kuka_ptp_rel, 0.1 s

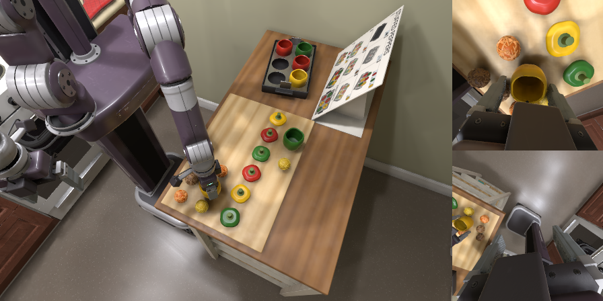R joints 61 -17 29 136 0 32 -13, 158 -362 316, 1 -1 -100, -74 -67 0, 94. L joints -43 59 23 71 0 28 90, 390 -121 70, -1 1 -100, 74 -68 -1, 80. Torso joints 885. Base. Camera 628 -365 846, -27 42 -86, 89 45 -6

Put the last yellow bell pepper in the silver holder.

R: PTP_REL {A1 -0.08, A2 0.03, A3 0.00, A4 -0.03, A5 -0.02, A6 0.02, A7 0.10}
L: PTP_REL {A1 0.07, A2 0.22, A3 -0.05, A4 -0.20, A5 0.02, A6 0.04, A7 -0.09}
L: GRIP(68.0)
